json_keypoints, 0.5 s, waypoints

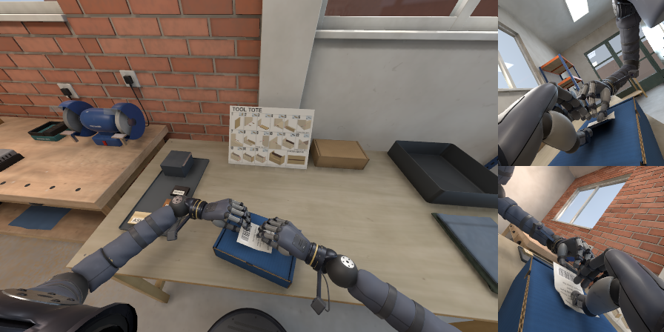R 364 19 95, 28 74 -61, 21 57 79, 11, tips 15 34 123, 21 60 125, 4 60 125, -13 60 121, -27 63 109. L 373 86 110, -6 -81 -58, -6 59 -81, 22, tips 15 -28 124, 21 -65 125, 4 -65 125, -13 -66 122, -27 -68 109. Base. Head 11 43. Camera 129 17 616, 72 14 -68, 20 -98 0
{"right": {"points": [330.4, -70.0, 168.1, 360.4, 10.4, 82.8, 366.7, 28.1, 107.3], "thumb": [15.2, 34.3, 123.3], "index": [21.1, 60.0, 125.4], "middle": [4.1, 60.5, 125.1], "ring": [-12.9, 60.4, 121.5], "little": [-27.2, 63.1, 108.9]}, "left": {"points": [380.2, 183.2, 179.8, 371.3, 98.3, 92.9, 374.0, 73.7, 126.8], "thumb": [14.6, -28.4, 124.0], "index": [20.8, -65.5, 125.0], "middle": [4.4, -65.4, 125.4], "ring": [-13.0, -65.6, 121.7], "little": [-27.4, -67.6, 108.8]}, "base": [0.0, 0.0, 0.000], "head": [0.200, 0.751]}

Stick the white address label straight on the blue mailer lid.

{"right": {"points": [332.4, -71.4, 159.8, 359.5, 0.2, 62.8, 371.9, 34.3, 109.4], "thumb": [11.2, 6.3, 126.3], "index": [21.1, 59.9, 124.9], "middle": [4.1, 60.6, 124.9], "ring": [-12.9, 61.1, 121.5], "little": [-27.3, 63.0, 108.9]}, "left": {"points": [370.7, 183.9, 177.7, 367.0, 97.9, 91.6, 366.0, 73.8, 125.8], "thumb": [14.7, -28.1, 124.0], "ring": [-12.9, -66.5, 121.6], "little": [-27.5, -67.7, 108.8]}}
